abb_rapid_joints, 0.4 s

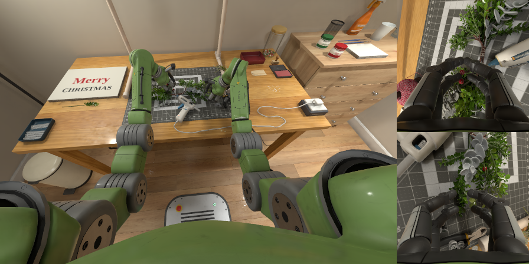R joints 2 20 41 60 161 119 149, 683 -124 40, 39 35 -85, 92 -13 37, 19, tips 18 -19 145, 18 16 145, -18 24 145, -18 -16 145. L joints -3 31 45 40 48 -102 49, 752 90 81, 49 -30 -82, -87 -27 -42, 0, tips 18 8 147, 18 -5 147, -18 -9 147, -18 18 146. Torso joints 499. Camera 101 -6 581, 52 -5 -85, -9 -100 0
T_ROB_R: MoveAbsJ [1.6,20.2,41.0,60.0,161.1,118.8,148.7], vmax, fine, tool0;
T_ROB_R: g_MoveTo 18.7;
T_ROB_R: Set_thumb [18.4,-18.6,144.9];
T_ROB_R: Set_index [18.4,16.1,144.6];
T_ROB_R: Set_middle [-18.4,23.9,145.1];
T_ROB_R: Set_ring [-18.4,-16.1,144.6];
T_ROB_L: MoveAbsJ [-3.2,31.1,44.8,40.3,47.8,-101.9,49.2], vmax, fine, tool0;
T_ROB_L: g_MoveTo 0.0;
T_ROB_L: Set_thumb [18.4,7.7,146.5];
T_ROB_L: Set_index [18.4,-5.1,146.8];
T_ROB_L: Set_middle [-18.4,-8.9,146.8];
T_ROB_L: Set_ring [-18.4,17.5,146.2];
Set_torso [499.2];

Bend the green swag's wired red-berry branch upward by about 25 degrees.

T_ROB_R: MoveAbsJ [1.7,20.4,40.5,59.4,161.3,118.7,148.8], vmax, fine, tool0;
T_ROB_R: g_MoveTo 18.5;
T_ROB_R: Set_thumb [18.4,-17.9,144.8];
T_ROB_R: Set_index [18.4,16.2,144.6];
T_ROB_R: Set_middle [-18.4,19.1,144.8];
T_ROB_R: Set_ring [-18.4,-16.2,144.6];
T_ROB_L: MoveAbsJ [-6.5,28.9,45.8,43.3,40.5,-101.4,48.9], vmax, fine, tool0;
T_ROB_L: Set_thumb [18.4,4.6,145.2];
T_ROB_L: Set_index [18.4,-0.3,144.9];
T_ROB_L: Set_middle [-18.4,-2.5,144.5];
T_ROB_L: Set_ring [-18.4,13.9,144.8];
